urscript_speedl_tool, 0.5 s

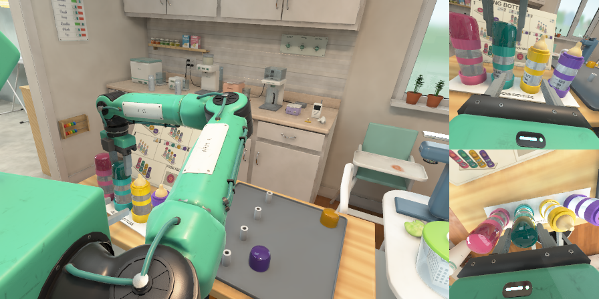R -303 432 745, 0 100 0, 83 0 -56, 55. L -295 510 649, 55 10 83, 83 1 -55, 77. Base. Camera 585, 3 42 91, 100 -6 0

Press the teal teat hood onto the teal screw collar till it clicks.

speedl(in_tool([0.000, 0.002, 0.005, 0.00, 0.00, 0.00]), a=5) # right
rq_move(150) # right
speedl(in_tool([0.000, 0.001, 0.000, 0.00, 0.00, 0.00]), a=5) # left
rq_move(78) # left
set_base([0.000, 0.000, 0.000])
